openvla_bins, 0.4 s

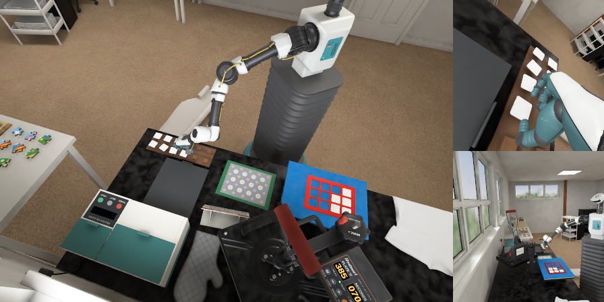R -234 4 1301, -4 56 83, -93 -33 18, 28, tips 16 17 107, 16 76 107, 6 43 74, -10 40 66, -21 39 60. Base. Camera 1124, 4 -56 -83

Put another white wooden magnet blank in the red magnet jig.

125 135 138 128 128 128 74 128 128 128 128 128 128 128 128 128 128 128 128 128 128 128 128 128 128
